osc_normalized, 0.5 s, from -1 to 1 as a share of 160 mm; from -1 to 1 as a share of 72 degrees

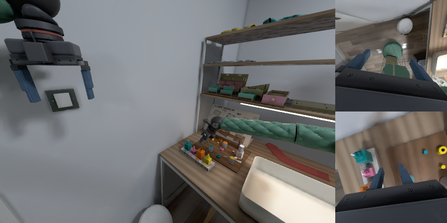R 785 -496 111, 42 15 -89, 35 -94 1, 40. L 498 152 563, 0 0 -100, 0 -100 0, 110. Base. Camera 149 -28 627, 90 -26 -35, -27 -96 0

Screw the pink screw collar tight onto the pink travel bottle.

[-0.107, -0.375, -0.107, -0.090, 0.111, 0.489, 0.26, 0.002, 0.000, -0.001, 0.000, 0.000, 0.000, -1.00, 0.000, 0.000, 0.000]
